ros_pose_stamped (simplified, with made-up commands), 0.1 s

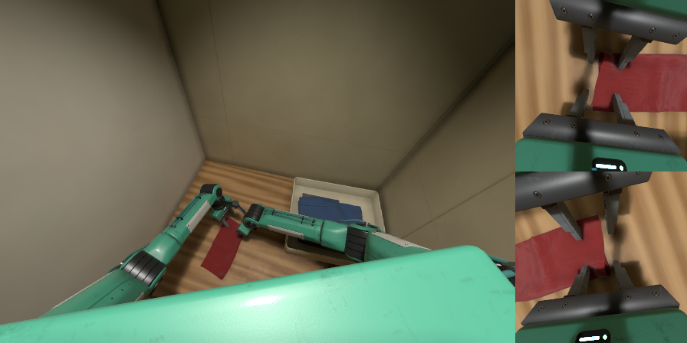R 496 4 15, 19 28 -94, 79 -61 -2, 46. L 540 62 20, -22 -25 -94, -79 61 2, 46. Base. Head -9 52. Camera 130 -12 906, 61 -9 -79, -15 -99 0
right_pose: {position: {x: 0.4956, y: 0.0036, z: 0.0153}, orientation: {x: -0.885, y: -0.432, z: -0.147, w: 0.086}}
right_gripper: {position: 0.0459}
left_pose: {position: {x: 0.5398, y: 0.0623, z: 0.0203}, orientation: {x: 0.438, y: -0.883, z: 0.067, w: 0.156}}
left_gripper: {position: 0.0463}
base: {forward: 0.0000, left: 0.0000, turn_left: 0.000}
head: {pan: -0.151, tilt: 0.902}

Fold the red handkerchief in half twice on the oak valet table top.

right_pose: {position: {x: 0.4955, y: 0.0037, z: 0.0135}, orientation: {x: -0.885, y: -0.432, z: -0.148, w: 0.085}}
left_pose: {position: {x: 0.5398, y: 0.0623, z: 0.0193}, orientation: {x: 0.438, y: -0.883, z: 0.067, w: 0.155}}
head: {pan: -0.149, tilt: 0.905}
